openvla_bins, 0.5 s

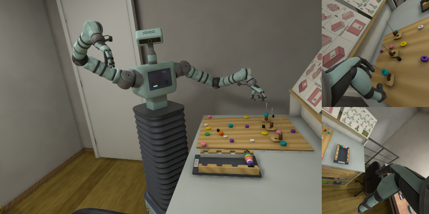R -244 -197 942, 13 95 29, 51 18 -84, 81, tips 13 -10 103, 18 89 104, 3 90 105. L 640 -36 1310, 13 95 28, -59 -16 80, 23, tips 13 -14 91, 14 -64 91, 5 -37 62. Base. Camera 565, -13 -95 -29

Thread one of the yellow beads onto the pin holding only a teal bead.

128 128 129 128 128 128 255 128 128 128 128 128 128 128 128 128 100 180 193 129 128 127 80 128 128 128 128 127 128 128 128 128 128 128 128
